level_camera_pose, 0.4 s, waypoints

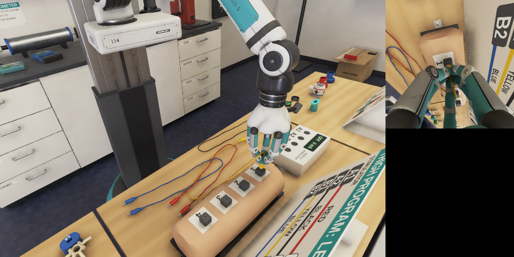R 160 422 452, -5 99 -14, -39 -15 -91, 3, tips 0 -9 147, 11 -4 148, 6 8 147, -5 8 147, -10 -4 147. Base. Camera 581, -3 58 82, 100 6 0
R540605363495599486461485409003t500500500i500500500m500500500r500500500l500500500 B500500500

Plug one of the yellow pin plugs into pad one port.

R539609364495599486461485409000t500516489i494502497m492490492r505487494l514504493
